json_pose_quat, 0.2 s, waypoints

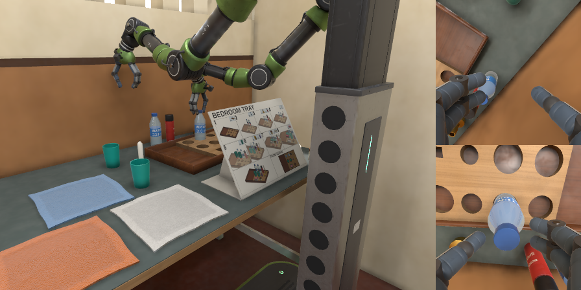R 647 -69 172, -1 3 -100, -24 97 3, 51, tips 0 -35 145, 12 34 147, -12 34 147. L 759 245 316, 0 0 -100, 83 56 0, 51, tips 0 35 145, 12 -33 146, -12 -33 146. Base. Camera -427 836 448, 69 -66 -31, -69 -72 0
{"right": {"position": [0.647, -0.069, 0.172], "rotation": [0.002, 0.123, -0.992, -0.016], "gripper": 0.051, "thumb": [0.000, -0.035, 0.145], "index": [0.012, 0.034, 0.147], "middle": [-0.012, 0.034, 0.147]}, "left": {"position": [0.759, 0.245, 0.316], "rotation": [0.001, 0.471, 0.882, 0.001], "gripper": 0.051, "thumb": [0.000, 0.035, 0.145], "index": [0.012, -0.033, 0.146], "middle": [-0.012, -0.033, 0.146]}, "base": [0.000, 0.000, 0.000]}

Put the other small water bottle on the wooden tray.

{"right": {"position": [0.647, -0.070, 0.186], "middle": [-0.012, 0.033, 0.147]}, "left": {"gripper": 0.052, "index": [0.012, -0.034, 0.146], "middle": [-0.012, -0.034, 0.146]}}
